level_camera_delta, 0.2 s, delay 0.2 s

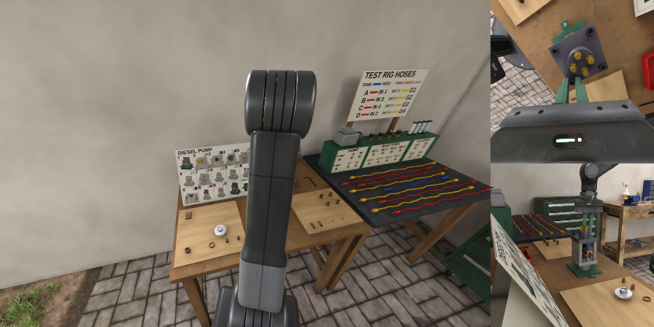R 160 534 537, 0 100 0, 14 0 99, 12. Base. Camera 700, 0 55 84, 100 0 0

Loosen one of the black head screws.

R500498500500399499488 B500500500
